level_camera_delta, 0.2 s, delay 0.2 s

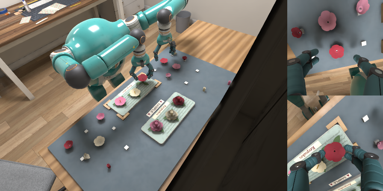R -53 648 674, 2 100 0, 96 -2 26, 47, tips 0 -33 146, 12 31 147, -12 31 147. L 77 646 844, 3 100 1, -86 3 -51, 88, tips 0 56 146, 12 -49 147, -12 -49 147. Base. Camera 715, -6 77 64, 100 7 0

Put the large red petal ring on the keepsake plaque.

R500510500500500500497t500502500i500499499m500499499 L500509500500500500477t500487497i500511492m500512492 B500500500
